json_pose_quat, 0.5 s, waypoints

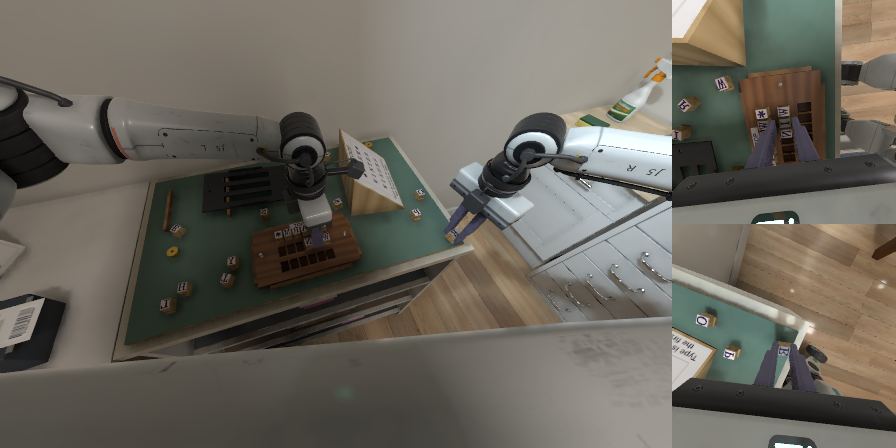R 400 -315 50, 0 0 -100, -90 -43 0, 20. L 417 21 55, 0 0 -100, -97 -25 0, 29. Base. Head -5 56. Camera 141 -6 512, 56 -4 -83, -8 -100 0
{"right": {"position": [0.400, -0.315, 0.050], "rotation": [0.002, -0.846, 0.533, -0.002], "gripper": 0.020}, "left": {"position": [0.417, 0.021, 0.055], "rotation": [0.001, 0.789, -0.614, 0.002], "gripper": 0.029}, "base": [0.000, 0.000, 0.000], "head": [-0.079, 0.980]}

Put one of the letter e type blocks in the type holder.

{"right": {"position": [0.389, -0.196, 0.080], "rotation": [0.002, -0.843, 0.537, -0.001], "gripper": 0.013}, "left": {"position": [0.472, 0.097, 0.091], "rotation": [0.002, 0.966, -0.259, -0.001], "gripper": 0.026}}
